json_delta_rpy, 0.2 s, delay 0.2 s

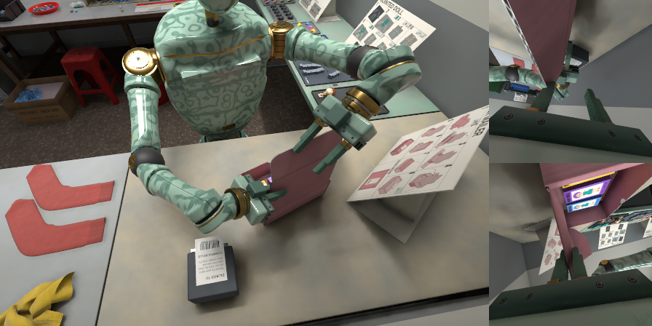R 600 7 174, -15 90 -42, -99 -15 2, 9. L 618 52 311, 13 -73 -68, 99 13 4, 57. Base. Camera 848 -168 681, -58 19 -79, 36 93 -3

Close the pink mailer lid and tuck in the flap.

{"right": {"position": {"x": 0.1, "y": 0.3, "z": -0.3}, "grip": 0.06}, "left": {"position": {"x": -11.4, "y": -2.1, "z": -25.2}, "rotation": {"roll": 4.1, "pitch": 1.2, "yaw": 0.2}}}
